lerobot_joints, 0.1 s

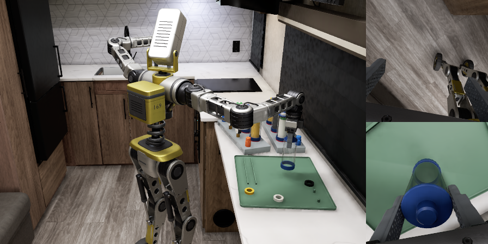R joints 96 102 -91 94 -91 95 -122, 290 -575 171, 0 0 -100, 91 41 0, 58. L joints -7 116 17 107 117 -91 22, 359 395 296, 0 0 -100, 0 -100 0, 110. Torso joints 481. Base. Camera -1020 -1314 862, 62 69 -38, 74 -67 -1
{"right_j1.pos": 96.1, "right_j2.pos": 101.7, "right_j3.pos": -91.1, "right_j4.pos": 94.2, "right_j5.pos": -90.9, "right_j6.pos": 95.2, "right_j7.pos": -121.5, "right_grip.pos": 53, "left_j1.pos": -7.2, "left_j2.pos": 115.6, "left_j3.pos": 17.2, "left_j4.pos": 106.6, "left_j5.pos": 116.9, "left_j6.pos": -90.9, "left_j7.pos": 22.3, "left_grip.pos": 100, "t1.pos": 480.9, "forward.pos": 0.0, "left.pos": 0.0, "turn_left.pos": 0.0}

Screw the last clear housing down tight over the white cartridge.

{"right_j1.pos": 97.1, "right_j2.pos": 95.6, "right_j3.pos": -87.2, "right_j4.pos": 94.9, "right_j5.pos": -89.8, "right_j6.pos": 100.1, "right_j7.pos": -122.4, "right_grip.pos": 45, "left_j1.pos": -7.2, "left_j2.pos": 115.6, "left_j3.pos": 17.2, "left_j4.pos": 106.5, "left_j5.pos": 116.9, "left_j6.pos": -90.9, "left_j7.pos": 22.3, "left_grip.pos": 100, "t1.pos": 480.9, "forward.pos": 0.0, "left.pos": 0.0, "turn_left.pos": 0.0}
